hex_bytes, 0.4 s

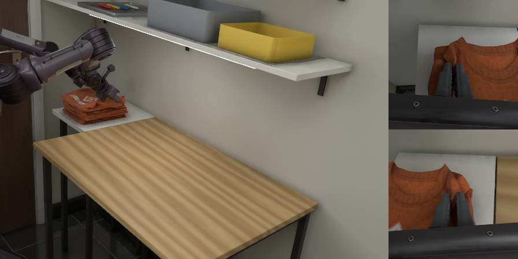R -286 632 1839, 39 63 67, 83 7 -56, 9. L -391 632 1957, 66 64 40, 56 -7 -83, 5. Base. Camera 722, 4 37 93, 99 -10 0

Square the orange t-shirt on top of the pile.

8067D37FB7F07F47EEF3F8028337FF7FF7FF802F73800800800
